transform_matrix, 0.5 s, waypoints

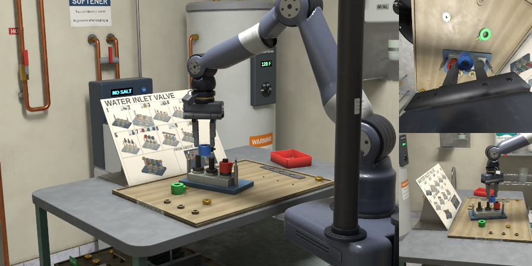R 482 233 158, 0 0 -100, 62 79 0, 36. Base. Camera -988 910 501, 90 -40 -19, -41 -91 -2
matrix: -0.788 0.616 -0.002 0.482 0.616 0.788 -0.002 0.233 0.000 -0.003 -1.000 0.158; gripper: 0.036
base: 0.000 0.000 0.000

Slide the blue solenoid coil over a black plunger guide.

matrix: -0.993 0.120 -0.001 0.556 0.120 0.993 -0.003 0.221 0.000 -0.003 -1.000 0.148; gripper: 0.025
